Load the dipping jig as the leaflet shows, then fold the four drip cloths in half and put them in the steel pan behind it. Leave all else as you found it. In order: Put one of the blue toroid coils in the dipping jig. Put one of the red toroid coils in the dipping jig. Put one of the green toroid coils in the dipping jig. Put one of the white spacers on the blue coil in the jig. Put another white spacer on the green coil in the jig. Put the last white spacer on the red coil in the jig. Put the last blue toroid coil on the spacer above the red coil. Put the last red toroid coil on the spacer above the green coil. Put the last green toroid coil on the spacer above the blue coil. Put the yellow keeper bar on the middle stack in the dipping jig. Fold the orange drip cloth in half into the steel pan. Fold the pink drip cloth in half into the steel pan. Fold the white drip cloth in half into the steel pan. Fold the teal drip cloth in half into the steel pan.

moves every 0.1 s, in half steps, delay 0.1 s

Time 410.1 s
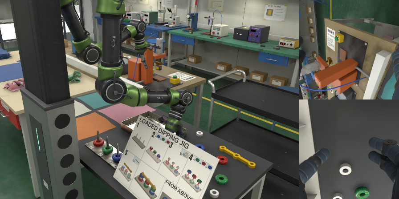C524 R532676516505600505563493577058t500462645i512537647m488537647e464594493 L506612671555567550451574455126t500575645i512426647m488426647e421589598

R575548420494504505500
R567558427494504505500
R554558440495504504500
R538548456496504502500
R521530473
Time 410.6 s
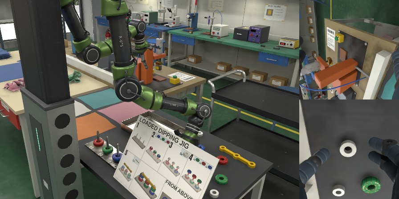C524 R547685500501600501566498575058t500462645i512537647m488537647e480594497 L506612670555567550451574455126t500575645i512426647m488426647e421589598

hold
hold
hold
hold
hold
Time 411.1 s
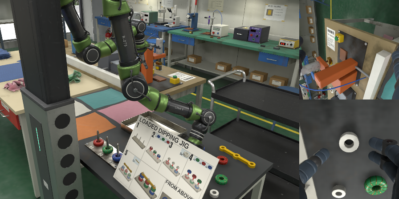C524 R550689497501600500567499574058t500462645i512537647m488537647e485593498 L506612670555567550451574455126t500575645i512426647m488426647e421589598

R500502500
R498506499499500502500
R498510499
R498512499
R497514501
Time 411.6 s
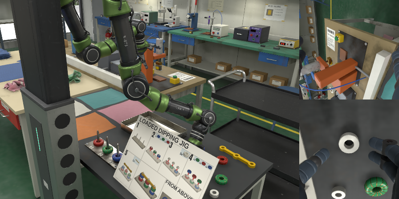C524 R550690497500600500567500575058t500462645i512537647m488537647e486593498 L506612670555567550451574455126t500575645i512426647m488426647e421589598

R497514501
R498514499
R498514499
R498512499
R498514499
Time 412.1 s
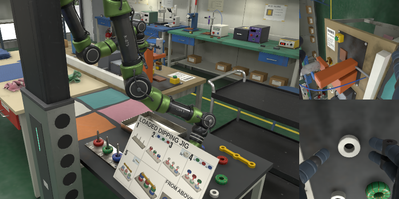C524 R550694497500600500567500574058t500462645i512537647m488537647e488593498 L506612670555567550451574455126t500575645i512426647m488426647e421589598

R498514499
R497512498
hold
hold
hold
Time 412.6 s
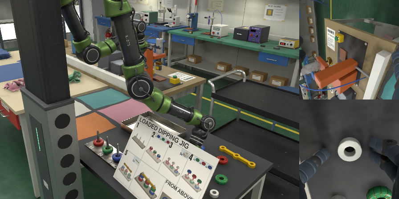C524 R549696496500600500567500574058t500462645i512537647m488537647e490592499 L506612670555567550451574455126t500575645i512426647m488426647e421589598

Rt500503500i500497500m500497500
Rt500505500i500495500m500495500
Rt500505500i500495500m500495500
Rt500505500i500495500m500495500
Rt500505500i500495500m500495500
Rt500505500i500495500m500495500
Rt500505500i500495500m500494500
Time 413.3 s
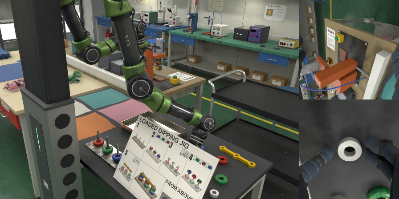C524 R549696496500600500567500574045t500468645i512531647m488531647e490592499 L506612670555567550451574455126t500575645i512426647m488426647e421589598

Rt500505500i500495500m500494500
Rt500505500i500495500m500494500
Rt500505500i500495500m500494500
Rt500505500i500495500m500494500
Rt500500499i500494500m500499500
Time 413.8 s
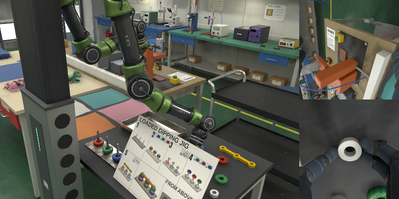C524 R549696496500600500567500574031t500475646i512524647m488523647e490592499 L506612670555567550451574455126t500575645i512426647m488426647e421589598

Rt500504499i500497499m500497499
Rt500508497i500495498m500494498
Rt500513496i500493497m500492497
Rm500492497
Rt500511497i500492497
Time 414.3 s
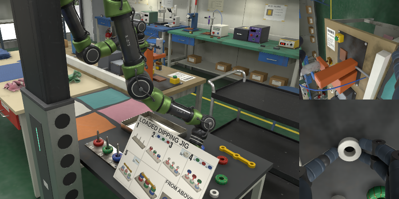C524 R549696496500600500567500574028t500477645i512522647m488521647e490592499 L506612670555567550451574455126t500575645i512426647m488426647e421589598

Rm500491497
hold
hold
R500480500
R496460502
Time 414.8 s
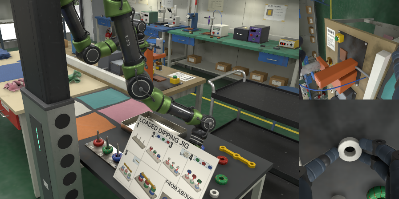C524 R549696496500600500567500574027t500477645i512522646m488521646e490592499 L506612670555567550451574455126t500575645i512426647m488426647e421589598

R485436514
R468424529502498497500
R454420546502498494500
R437428559503500492500
R428442569504500491500
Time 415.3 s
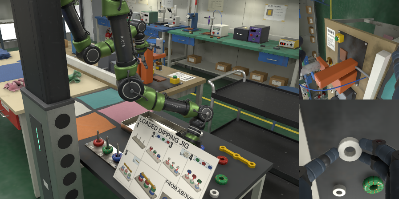C524 R546684500501600500566499575027t500477645i512522646m488521646e479594497 L506612670555567550451574455126t500575645i512426647m488426647e421589598

R422458575506500492500
R421474576506500492500
R419488578505502493500
R416500576505502493500
R413506573503502495500
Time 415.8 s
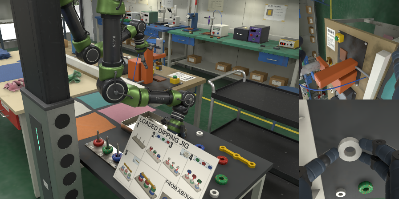C524 R531676515508600502566493575027t500477645i512522646m488521646e463594492 L506612671555567550451574455126t500575645i512426647m488426647e421589598

R406508569503502495500
R401506566
R395504557502502497500
R393500545
R390494533500502500500
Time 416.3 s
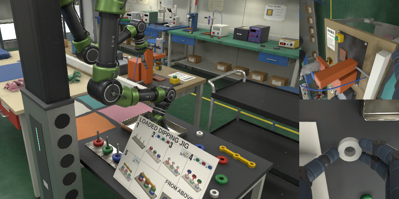C524 R512677530512599503567490574027t500477645i512522646m488521646e459593484 L506612671555567550451574455126t500575645i512426647m488426647e421589598

R389490523
R388484508
R388478493499500504500
R389474477500500507500
R393472465499500509500
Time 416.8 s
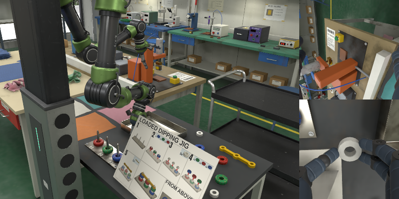C524 R490674534512599502567490573027t500477645i512522646m488521646e459590472 L506612671555567550451574455126t500575645i512426647m488426647e421589598

R398474454498498513500
R404480449497498515500
R420488450496496517500
R439496458497498515500
R463500472
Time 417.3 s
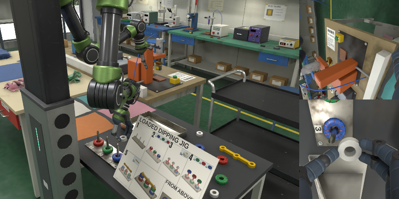C524 R469670526505600501567496574027t500477645i512522646m488521646e464586458 L506612670555567550451574455126t500575645i512426647m488426647e421589598

hold
R492500494
hold
hold
hold
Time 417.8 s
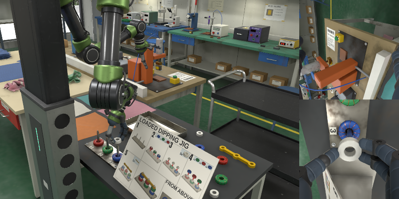C524 R465670522500600500567500575027t500477645i512522646m488521646e465585455 L506612671555567550451574455126t500575645i512426647m488426647e421589598

R498502499
R497508501
R497512501
R497514501
R497514498
R497514498
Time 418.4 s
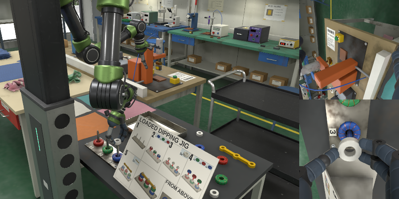C524 R465672522500600500567500575027t500477645i512522646m488521646e466585455 L506612671555567550451574455126t500575645i512426647m488426647e421589598

R498514499
R498514499
R499514497
R498514499
R498514499
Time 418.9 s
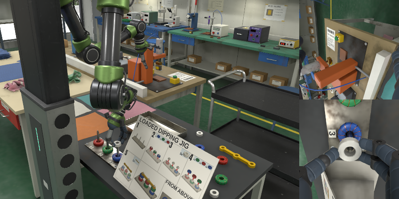C524 R464675522500600500567500575027t500477645i512522646m488521646e466586456 L506612671555567550451574455126t500575645i512426647m488426647e421589598

R498514499
R498514499
R498514499
R498514499
R498514499
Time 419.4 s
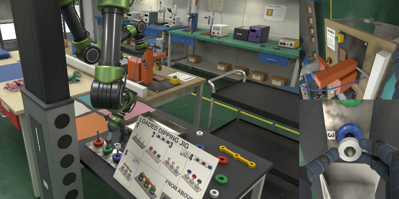C524 R464678522500600500567500575027t500477645i512522646m488521646e466586457 L506612671555567550451574455126t500575645i512426647m488426647e421589598

R500514500
R500514500
R498514499
R498514499
R498514499
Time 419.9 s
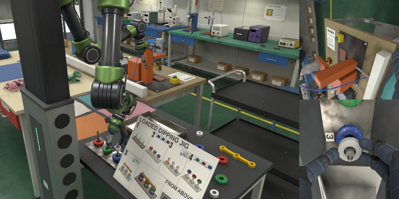C524 R465681522500600500567500575027t500477645i512522646m488521646e466587459 L506612671555567550451574455126t500575645i512426647m488426647e421589598

R498514499
R498514499
R498514499
R498514499
R498514499
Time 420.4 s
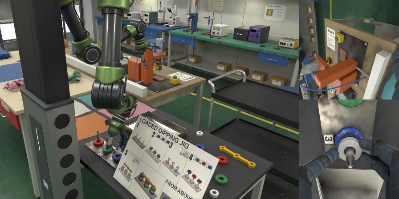C524 R465684522500600500567500575027t500477645i512522646m488521646e466587460 L506612671555567550451574455126t500575645i512426647m488426647e421589598

R498514499
R498514499
R498514499
R498514499
R498512499
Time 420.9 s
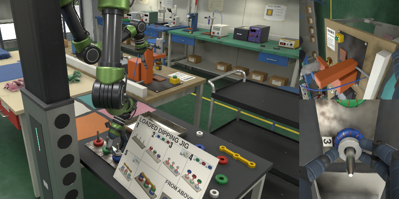C524 R465687522500600500567500575027t500477645i512522646m488521646e466588461 L506612671555567550451574455126t500575645i512426647m488426647e421589598

R498512499
R498512499
R498510499
R498510499
R498498499
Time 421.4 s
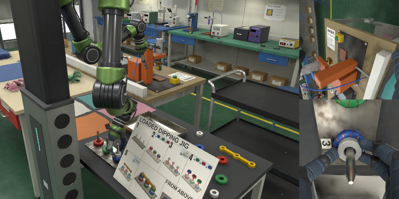C524 R464689522500600500567500575027t500477645i512522646m488520646e467588462 L506612671555567550451574455126t500575645i512426647m488426647e421588598

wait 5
R498500499t500505499i500496499m500496499
Rt500500499i500499500m500499500
Rt500499500i500501500m500501500
Rt500497500i500503500m500503500
Rt500497500i500504500m500504500
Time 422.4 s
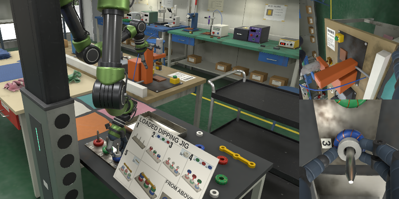C524 R464689522500600500567500575030t500475645i512523646m488522646e467588462 L506612671555567550451574455126t500575645i512426647m488426647e421589598

Rt500492500i500508500m500510500
Rt500489500i500512500m500513500
Rt500490500m500511500
hold
hold
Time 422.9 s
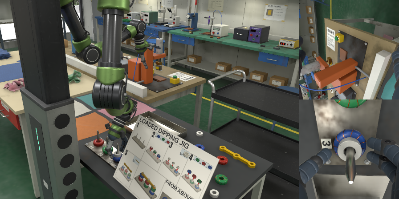C524 R464689522500600500567500575054t500464645i512535646m488535646e467588462 L506612671555567550451574455126t500575645i512426647m488426647e421589598

hold
Rm500501500
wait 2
R498478499
R498454499
R498420499
R504402501500498500500
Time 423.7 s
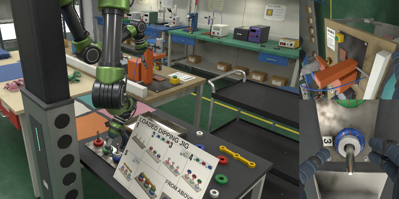C524 R464685522500600500567500575057t500462645i512537646m488537646e466588461 L506612671555567550451574455126t500575645i512426647m488426647e421589598

R530418516501494491500
R560448532501488481500
R589484547501484477500
R605506553502482480500
R612520546502482487500
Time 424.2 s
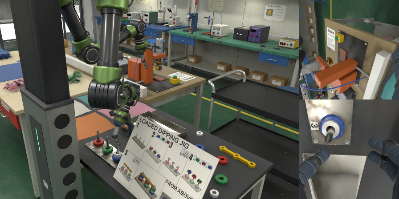C524 R475673528509600501561494579057t500462645i512537646m488537646e464587460 L506612670555567550451574455126t500575645i512426647m488426647e421589598

R614524535501482491500
R620524517501482496500
R623524502498482499500
R625518482496482502500
R623512466497482505500
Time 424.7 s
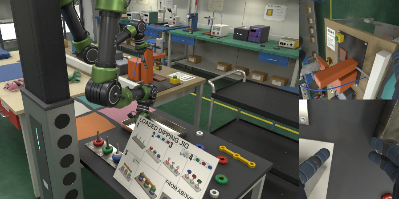C524 R499677533512599503551491586057t500462645i512537646m488537646e459591475 L506612671555567550451574455126t500575645i512426647m488426647e421589598

R617504450497482505500
R609498437497484505500
R601492424495484504500
R596490413495484504500
R589488406494484505500
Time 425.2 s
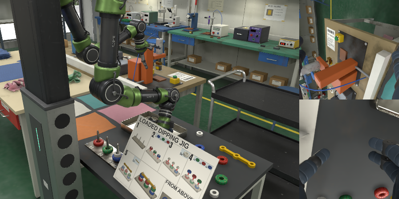C524 R523678522507600503540495591057t500462645i512537646m488537646e460593487 L506612671555567550451574455126t500575645i512426647m488426647e421589598

R584486403494484505500
R579486399495484504500
R579488399495484504500
R578492398498484503500
R578496398498482503500
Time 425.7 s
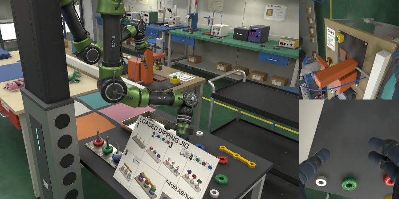C524 R540675502503600501530499595057t500462645i512537646m488537646e464594493 L506612671555567550451574455126t500575645i512426647m488426647e421589598

R578502398498482503500
R578510398497482501500
R578520401497482501500
R575532401497482501500
R572546406497482501500
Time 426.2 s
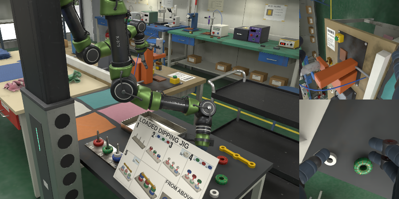C524 R557677482500600500518500598057t500462645i512537646m488537646e476594496 L506612670555567550451574455126t500575645i512426647m488426647e421589598

R565558413497482501500
R552558432500484500500
R537550450500488500500
R519532472
R507516486
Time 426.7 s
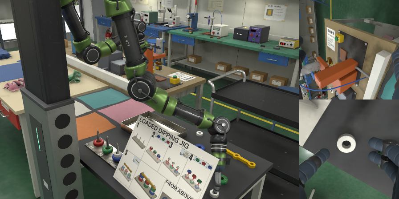C524 R568688467499600500508500600057t500462645i512537646m488537646e493592493 L507612670555567550451574455126t500575645i512426647m488426647e421589598

hold
hold
hold
hold
R497502501
R497506501
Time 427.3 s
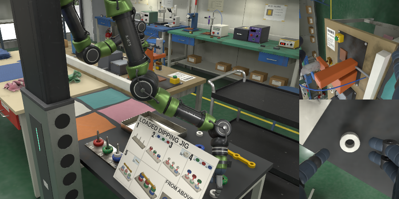C524 R569689466500600500507500600057t500462645i512537646m488537646e496591493 L506612670555567550451574455126t500575645i512426647m488426647e421589598

R497510501
R500512500
R500512500
R498512499
R496514499501498498500
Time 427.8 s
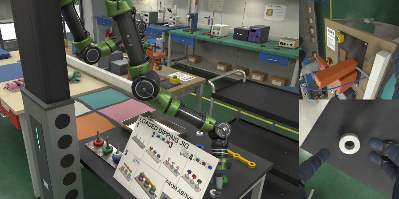C524 R569691466500600500507500600057t500462645i512537646m488537646e497590492 L506612670555567550451574455126t500575645i512426647m488426647e421589598

R496514499
R497514501
R498512499
R498512499
R498510499
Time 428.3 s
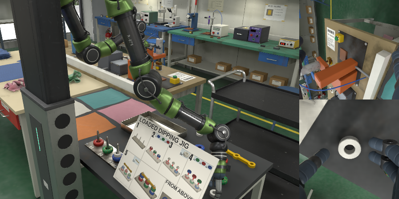C524 R569695466500600500506500600057t500462645i512537646m488537646e499590492 L506612670555567550451574455126t500575645i512426647m488426647e421589598

R497506501
hold
hold
Rt500501500i500500501m500499500
Rt500505500i500495500m500495500
Ri500495500
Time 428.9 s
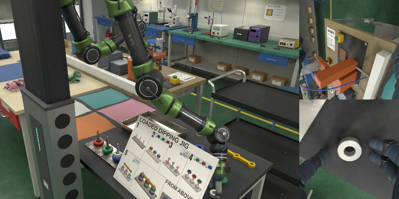C524 R569696466500600500506500600057t500462645i512537647m488536646e501589492 L506612670555567550451574455126t500575645i512426647m488426647e421589598

Rt500505500i500495500m500495500
Rt500504500i500495500m500495500
Rt500504500i500495500m500495500
Rt500504500i500495500m500495500
Rt500504500i500495500m500495500
Rt500504500i500495500m500495500
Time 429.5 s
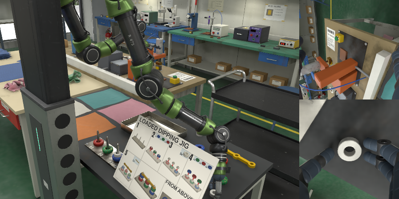C524 R569696466500600500506500600041t500470645i512528646m488528646e500589492 L506612670555567550451574455126t500575645i512426647m488426647e421589598

Rt500504500i500495500m500495500
Rt500504500i500495500m500495500
Rt500504500i500495500m500495500
Rt500499500i500501500m500495500
Ri500501500m500499500
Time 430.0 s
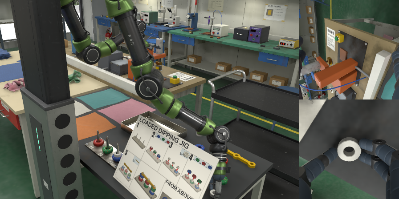C524 R569696466500600500506500600030t500475645i512523647m488521647e500589492 L506612670555567550451574455126t500575645i512426647m488426647e421589598

Rt500504499i500496499m500498499
Rt500509497i500493498m500496498
Rt500507499i500495499m500497499
Rt500505499
Rt500505499i500495499m500496499
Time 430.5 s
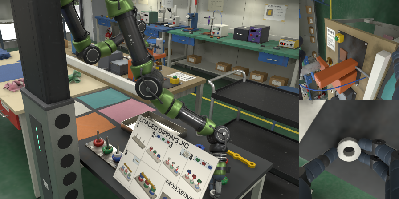C524 R569696466500600500506500600028t500476645i512522646m488520646e500589492 L506612670555567550451574455126t500575645i512426647m488426647e421589598

Rt500507498i500494498
Rm500495498
Ri500493498
hold
Rt500508498m500495499
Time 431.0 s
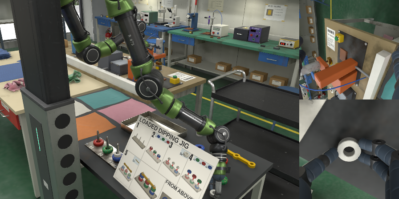C524 R569696466500600500506500600028t500476645i512522646m488520646e500589492 L506612670555567550451574455126t500575645i512426647m488426647e421589598

hold
hold
Rm500494498
Ri500492498
R498496499t500508498
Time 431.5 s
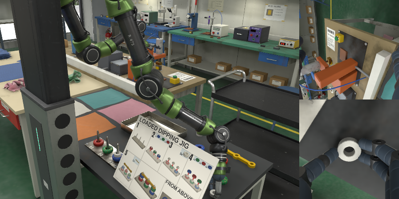C524 R569696466500600500506500600027t500476645i512522646m488520646e500589492 L506612670555567550451574455126t500575645i512426647m488426647e421589598

hold
Rt500509498
hold
Rm500493498
Rt500509497
R497494501i500491497
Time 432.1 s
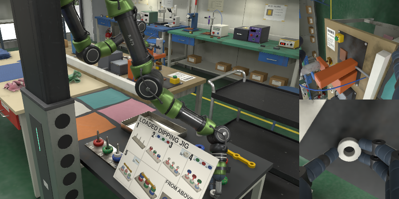C524 R569696466500600500506500600027t500477645i512522646m488520646e500589492 L506612670555567550451574455126t500575645i512426647m488426647e421589598

R497478501
R495458504
R485434519498504499500
R472420537498506499500
R458418554497508501500
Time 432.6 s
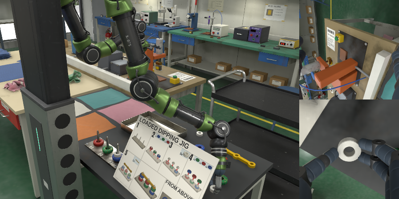C524 R568689467500600500507500600027t500477645i512522646m488520646e495591493 L507612670555567550451574455126t500575645i512426647m488426647e421589598

R447424566499508502500
R440434573502510501500
R434444578503510502500
R432454582503510502500
R430464583503512502500
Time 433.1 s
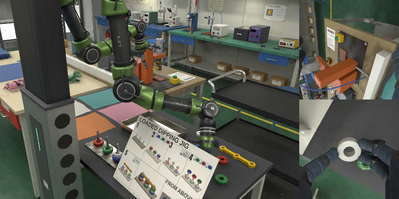C524 R557675481500600499513501599027t500477645i512522646m488520646e478594496 L506612670555567550451574455126t500575645i512426647m488426647e421589598

R428476586504512501500
R427486588504512501500
R424498589504512501500
R427504588503512499500
R425510587504512498500
